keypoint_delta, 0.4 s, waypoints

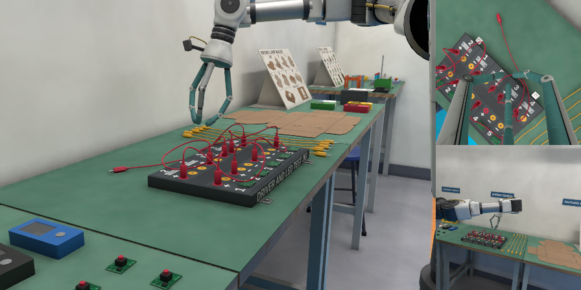R -41 195 1020, -25 95 -18, 22 23 95, 24, tips 0 -18 200, 16 9 199, -16 9 200. Base. Camera 1102, 0 25 97, 100 -1 0

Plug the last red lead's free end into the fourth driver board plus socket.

R425533468447464482465483455t500500500i500500500m500500500 B500500500
